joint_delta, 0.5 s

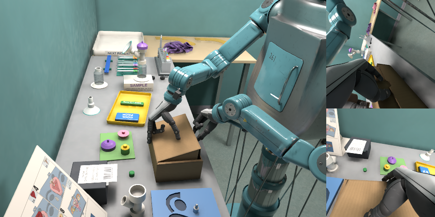R joints 42 3 -49 75 23 -78 83, 507 26 100, -17 50 -85, 83 -39 -39, 67, tips 16 -8 123, 15 105 124, 6 44 75. L joints 28 30 -57 114 37 -56 -40, 386 25 108, 48 -2 -88, 5 100 0, 17, tips 16 -25 125, 15 -68 125, 6 -44 74. Torso joints 480. Base. Camera 681 766 684, -19 -84 -52, -98 18 6

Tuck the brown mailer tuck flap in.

R473511453536405533528498t496501500i500501500m500500500 L395596510638349566522499t499499499i500500500m500500500 B500500500
